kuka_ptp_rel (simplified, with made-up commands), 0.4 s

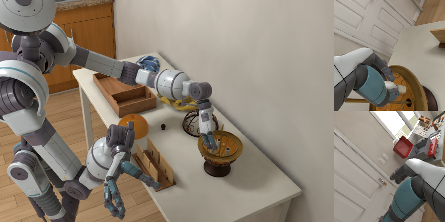R joints 30 -1 22 133 -63 -81 101, 489 -588 479, 69 -68 -25, -70 -72 0, 119, tips 21 -14 152, 30 130 154, 6 130 155. L joints 61 25 -51 81 71 -63 -60, 790 14 180, 37 -1 -93, 0 100 -1, 22, tips 30 -38 153, 33 -78 154, 9 -83 155. Torso joints 562. Base. Camera 558 -1369 1379, 1 80 -59, 100 1 2

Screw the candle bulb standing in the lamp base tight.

R: PTP_REL {A1 -0.04, A2 0.00, A3 0.03, A4 0.10, A5 0.05, A6 -0.01, A7 -0.04}
L: PTP_REL {A1 -0.03, A2 0.06, A3 -0.01, A4 0.15, A5 -0.03, A6 0.00, A7 0.09}
L: GRIP(25.1)
L: SET_thumb({thumb_x 0.1, thumb_y 1.2, thumb_z 0.4})
L: SET_index({index_x 0.6, index_y -3.3, index_z 0.3})
L: SET_middle({middle_x 0.0, middle_y -2.4, middle_z 0.2})
